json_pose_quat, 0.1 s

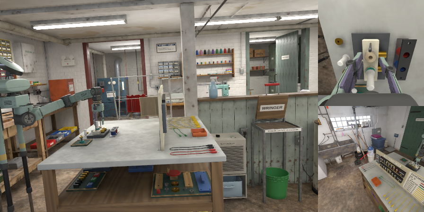R 759 49 956, -1 0 -100, 100 -9 -1, 45. Base. Camera 1144 -1887 1316, 5 99 -13, 100 -6 -6
{"arm": {"position": [0.759, 0.049, 0.956], "rotation": [0.002, -0.738, -0.675, 0.002], "gripper": 0.045}, "base": [0.000, 0.000, 0.000]}

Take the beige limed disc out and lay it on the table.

{"arm": {"position": [0.759, 0.049, 0.950], "rotation": [0.001, -0.737, -0.676, 0.001]}}
